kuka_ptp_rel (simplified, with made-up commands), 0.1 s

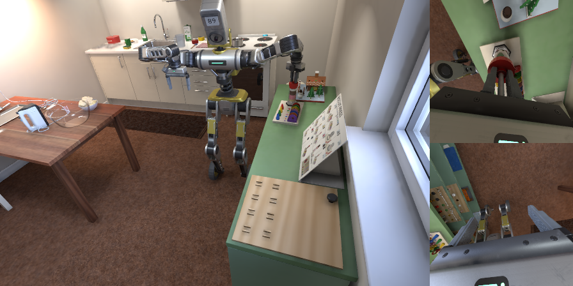R joints 116 44 -91 112 -66 98 -111, 373 -155 306, 0 0 -100, 0 -100 0, 110. L joints -54 138 -113 133 -108 -70 -28, -58 468 195, 0 0 -100, 51 86 0, 21. Torso joints 432. Base. Camera 1522 512 831, -74 -32 -59, -32 94 -10

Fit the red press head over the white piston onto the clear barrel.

L: PTP_REL {A1 0.66, A2 0.32, A3 -0.01, A4 -0.02, A5 -0.37, A6 0.75, A7 -4.60}
L: GRIP(0.2)
